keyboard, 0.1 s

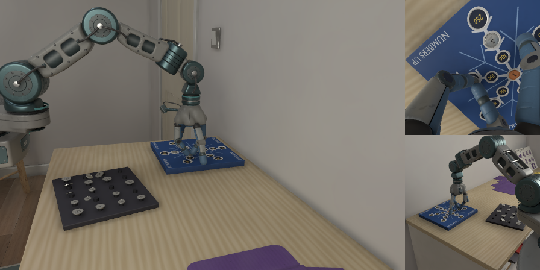R -31 357 977, 0 100 -1, 88 0 47, 1, tips 0 -9 158, 97 0 156, 0 11 158, -97 0 156. Base. Camera 403, 1 29 96, 100 -3 0

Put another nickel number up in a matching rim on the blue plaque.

> f2 w1 x1
